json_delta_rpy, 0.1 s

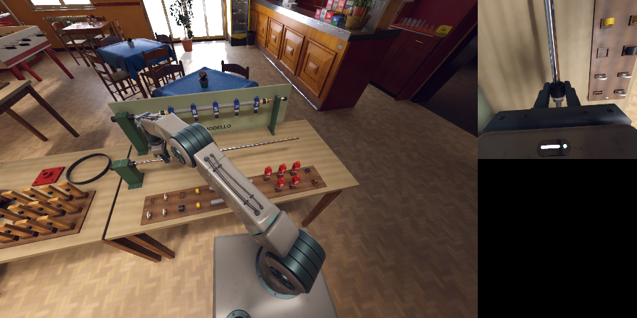R 564 462 145, 0 -2 -100, -99 -13 0, 28. Base. Camera 1 141 765, 65 -6 -76, -9 -100 0

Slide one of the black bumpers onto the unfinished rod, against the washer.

{"arm": {"grip": 0.00}}
